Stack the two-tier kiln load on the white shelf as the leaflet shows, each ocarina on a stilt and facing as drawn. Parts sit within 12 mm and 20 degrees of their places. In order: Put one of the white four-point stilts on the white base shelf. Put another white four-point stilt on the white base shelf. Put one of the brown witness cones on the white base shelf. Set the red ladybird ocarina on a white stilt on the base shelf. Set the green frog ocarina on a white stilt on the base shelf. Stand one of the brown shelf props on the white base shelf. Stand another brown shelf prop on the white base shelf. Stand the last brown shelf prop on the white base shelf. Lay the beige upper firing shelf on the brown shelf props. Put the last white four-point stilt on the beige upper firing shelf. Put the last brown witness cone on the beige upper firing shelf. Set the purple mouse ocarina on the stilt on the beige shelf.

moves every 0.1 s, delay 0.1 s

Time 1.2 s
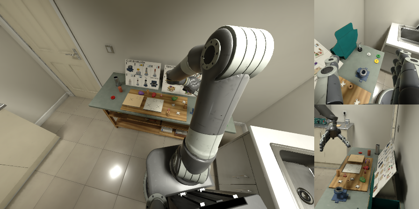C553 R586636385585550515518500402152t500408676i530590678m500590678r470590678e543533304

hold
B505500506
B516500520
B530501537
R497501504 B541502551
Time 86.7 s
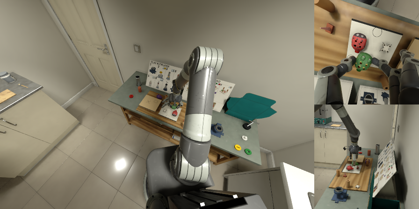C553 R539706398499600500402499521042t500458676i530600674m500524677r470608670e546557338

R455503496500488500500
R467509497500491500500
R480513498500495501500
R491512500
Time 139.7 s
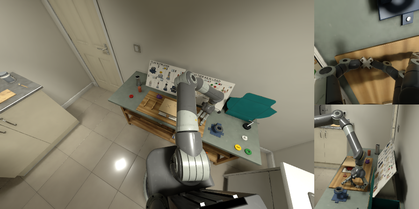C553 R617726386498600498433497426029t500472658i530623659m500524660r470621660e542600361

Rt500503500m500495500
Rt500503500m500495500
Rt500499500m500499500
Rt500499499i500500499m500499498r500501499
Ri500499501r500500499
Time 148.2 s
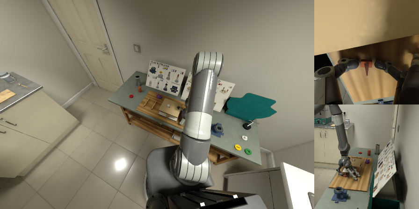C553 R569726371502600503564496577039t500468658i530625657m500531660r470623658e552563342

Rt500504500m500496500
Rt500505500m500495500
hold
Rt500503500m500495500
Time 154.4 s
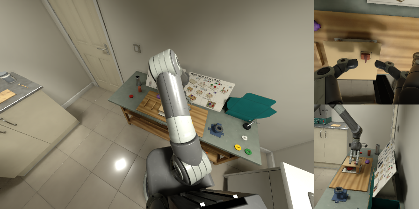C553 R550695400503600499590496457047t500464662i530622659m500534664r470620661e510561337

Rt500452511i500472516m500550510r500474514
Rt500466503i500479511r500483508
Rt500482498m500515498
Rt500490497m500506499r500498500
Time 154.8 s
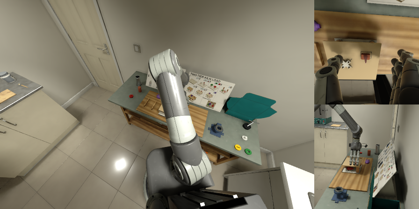C553 R550695400503600499590497457149t500415678i530593677m500587679r470591678e510561337

Rt500494498
R500499501500499500500t500501499i500495500m500495500r500496500
R496495504500495500500t500511500i500488500m500488500r500488500
R492489509499490500500i500488500m500488500
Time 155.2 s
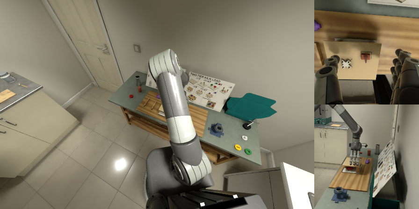C553 R550695400503600499591496459152t500411676i530588678m500587678r470588679e510561337

R486484515499484501500t500510499i500489499m500489499r500490499
R480482521500480501500t500507499i500489499m500489499r500490499
R475484527500476501500t500506500i500488500m500489500r500489500
R471488531499473501500t500506500i500487500m500487500r500488500
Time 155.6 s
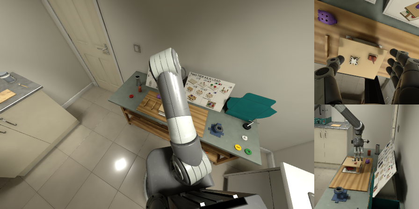C553 R542688408503600499599497485124t500424676i530571678m500571678r470572678e510559336

R471494533499473501500t500507499i500487500m500487500r500488500
R471500533500473501500t500508499i500487500m500488500r500488500
R470506532500472501500t500508499i500487500m500487500r500488500
R470512532500472501500t500509500i500494500m500494500r500489500
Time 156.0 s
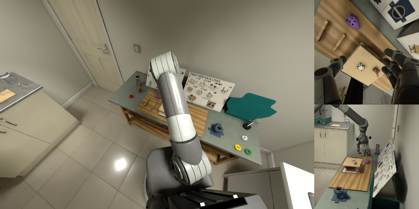C553 R529686422502600499596498528101t500431676i530556678m500556678r470558678e511564340

R473519530501473501500t500510500i500495500m500495500r500495500
R475525528501473502500t500511500m500497500r500496500
R477528525501473502500t500511500
R479530523501474501500t500501500i500498500
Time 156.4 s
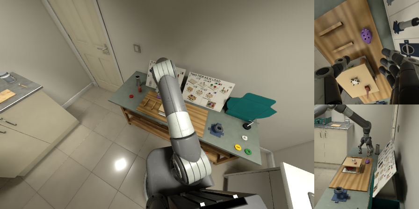C553 R517695435501600499576500566084t500442676i530550678m500550678r470550678e511577348

R482528520501477501500t500499500i500498500m500498500r500498500
R484524517501480501500t500501500i500500501m500500501r500499500
R489517512501486501500t500504500i500499500m500499500
R493511507501491501500
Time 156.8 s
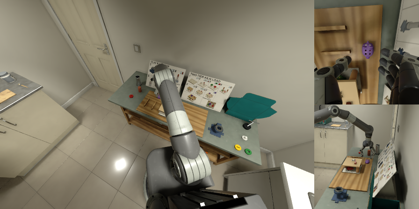C553 R509707443500600499549501587081t500444676i530549678m500549678r470549678e512592355

R497504504i500499500m500500499
R499501501t500502500m500499500r500499500
R500500500501500500500t500502500
Rt500502500i500501500m500501500r500500499
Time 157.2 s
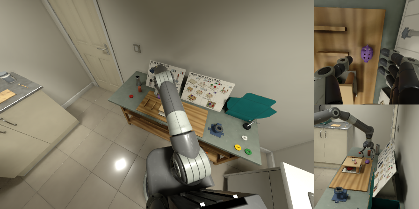C553 R508709445500600499544500590077t500447676i530548678m500548678r470548678e513596357

Rm500501500r500501500
Rr500501500
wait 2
R500510501500501500500t500505500i500495500m500495500r500495500
R500520501500503500500
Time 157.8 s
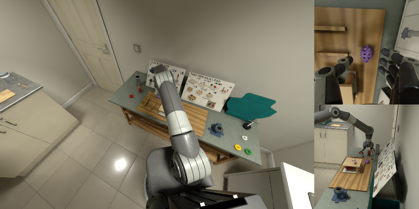C553 R507709445500600500544500590076t500449676i530549678m500548678r470549678e513595357

R500525501t500505500i500495500m500495500r500495500
R500524500t500501500i500499500m500499500r500499500
R500518499t500504500i500498500m500498500r500498500
R500511500t500503500i500498500r500498500
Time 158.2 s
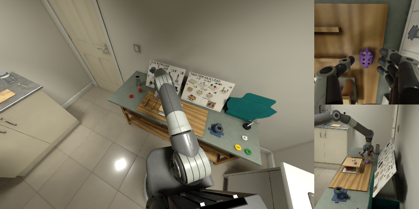C553 R507719445500600500547500588067t500453676i530544678m500544678r470544678e513603358

R500505500t500503500
Rt500501500i500499500m500500501r500500501
R500502500m500500501r500499500
Rt500504500i500496500m500496500r500496500
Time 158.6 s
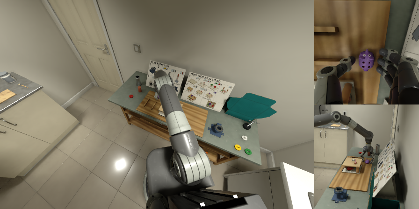C553 R507721446500600500547500588063t500455676i530542678m500542678r470542678e513604359

Rt500512500i500488500m500488500r500488500
Rt500512500i500488500m500488500r500488500
Rt500512500i500489500m500488500r500489500
Rt500504499i500498500m500498500r500498500
R501502500t500507498i500498499m500497499r500498499
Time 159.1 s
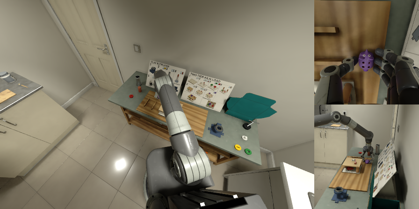C553 R507721446500600500547500589044t500465676i530531678m500532678r470531678e513605359

R501501500t500510497i500497499m500495498r500497499
R501493500
R501483500t500509498i500497500m500493499r500497500
R500476500i500497500m500491499r500497500
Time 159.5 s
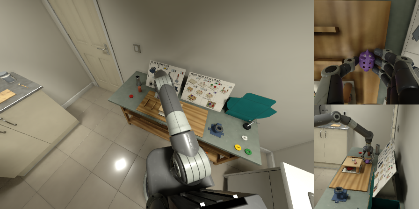C553 R507720445500600500547500588042t500468675i530528677m500533678r470528677e513604359

R500477499m500489498
R500486500m500488497r500497499
R500496500t500508498r500497499
hold
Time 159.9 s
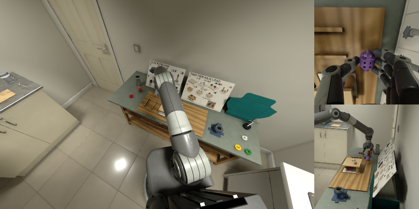C553 R507712445500600500547500588041t500469675i530525677m500533679r470527678e513598357

Rt500505499i500501500m500490498r500499500
R500499499500499500500
R502494495500494500500
R505487490500487500500
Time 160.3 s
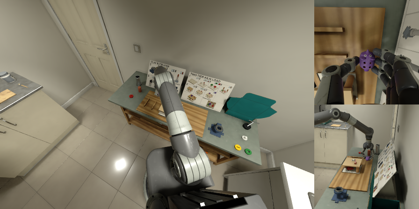C553 R507712445500600500546500589041t500468675i530525677m500533678r470526677e513597357

R509479483500479500500
R512473477500473500500t500507499i500499500m500490498
R513470474499470500500t500508498r500498499
R514470472499467500500t500509498i500498499m500489497
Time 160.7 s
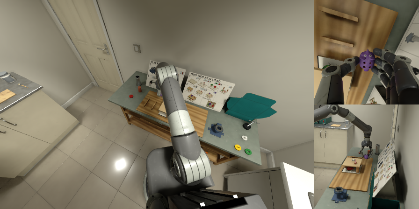C553 R511703438500600501517499599041t500468676i530526677m500533678r470526677e516583353

R516474469499466500500r500497499
R517478465499466500500i500499500
R519485463499467499500
R519492462499467499500
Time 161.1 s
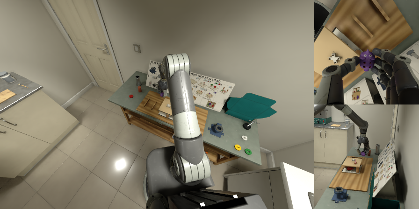C553 R518692424499600501466499594041t500469676i530524677m500533678r470526677e524565344

R519497461499466500500
R520499462499467500500
R518504466499471500500
R513509473499476500500
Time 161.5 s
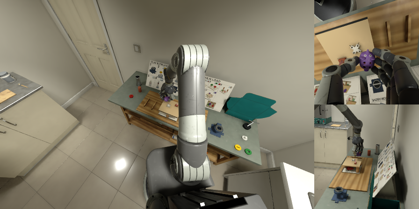C553 R527690407500600501423499564041t500469676i530524677m500533678r470526677e533553335

R508514484499485499500
R504516493499493500500
R501513498499498500500t500507499m500489498r500499500
R500509500t500504499i500501500m500492498
